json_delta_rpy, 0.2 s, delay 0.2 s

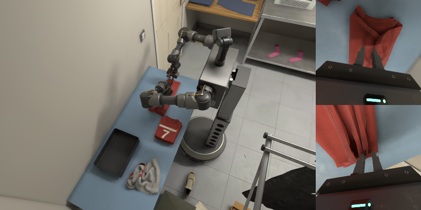R 466 -177 44, 22 0 -98, 97 -10 22, 21. L 421 133 60, 24 0 -97, 97 -10 24, 22. Base. Camera -3 959 1573, 26 -45 -85, -91 -41 -6

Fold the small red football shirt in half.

{"right": {"position": {"x": 1.2, "y": -0.7, "z": 13.2}, "rotation": {"roll": 1.0, "pitch": 2.0, "yaw": -3.7}, "grip": 0.25}, "left": {"position": {"x": -2.8, "y": 4.8, "z": 13.1}, "rotation": {"roll": 0.8, "pitch": 1.3, "yaw": -3.7}, "grip": 0.24}}
